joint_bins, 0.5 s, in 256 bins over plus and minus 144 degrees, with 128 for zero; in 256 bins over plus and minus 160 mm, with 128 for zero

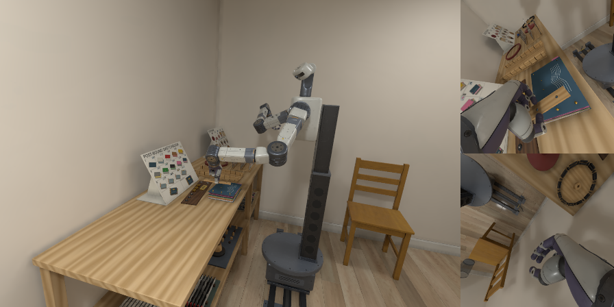R joints 61 3 65 99 84 104 87, 251 -566 335, -94 -3 -34, 34 -25 -91, 13, tips 15 33 124, 24 61 125, 7 61 125, -10 40 66, -21 39 59. L joints 15 55 -13 75 93 -82 -86, 466 439 104, 0 1 -100, -21 98 0, 12, tips 18 -28 107, 17 -64 108, 6 -45 63, -10 -43 56, -22 -42 51. Torso joints 799. Base. Camera 41 1583 590, 29 -93 -25, -95 -31 5

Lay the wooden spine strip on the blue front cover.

128 128 128 128 128 128 128 35 128 128 128 128 128 128 128 128 128 128 128 128 128 128 128 127 128 128 129 129 126 124 0 128 128 128 128 128 128 128 128 128 128 128 128 128 128 128 128 128 128 128
